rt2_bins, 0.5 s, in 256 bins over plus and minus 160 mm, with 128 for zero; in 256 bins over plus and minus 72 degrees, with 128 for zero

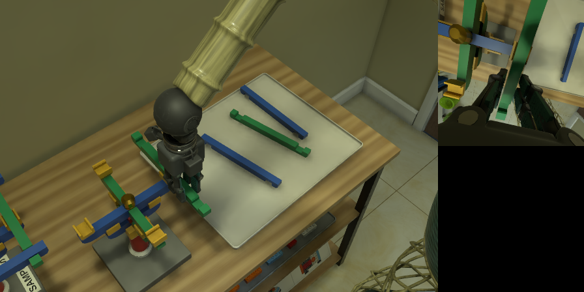R 698 108 272, 1 0 -100, -52 -86 -1, 27. Base. Camera 420 650 1147, 22 -59 -78, -94 -34 0

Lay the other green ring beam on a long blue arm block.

0 124 116 155 128 129 129 176 128 128 128
